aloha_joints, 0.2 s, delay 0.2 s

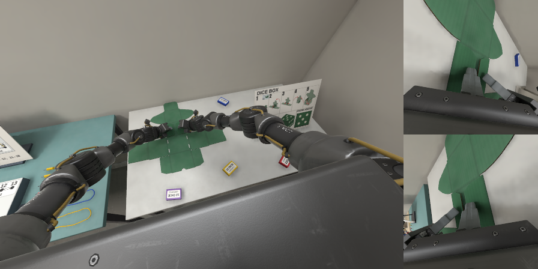R joints 56 10 -103 49 -6 -5 132, 678 -23 24, 54 52 -67, -1 -79 -62, 0. L joints 50 12 -83 48 -15 -5 114, 680 43 24, 53 -53 -66, -2 -79 62, 0. Torso joints 942. Base. Camera 118 -18 764, 53 -14 -84, -26 -97 0
[0.874, 0.213, -1.445, 0.845, -0.257, -0.079, 1.990, 0.00, 0.983, 0.170, -1.789, 0.852, -0.109, -0.089, 2.307, 0.00, 0.942, 0.000, 0.000, 0.000]

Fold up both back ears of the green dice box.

[0.981, 0.344, -1.495, 1.130, -0.420, -0.351, 2.064, 0.00, 1.121, 0.288, -1.821, 1.142, -0.306, -0.334, 2.351, 0.00, 0.942, 0.000, 0.000, 0.000]
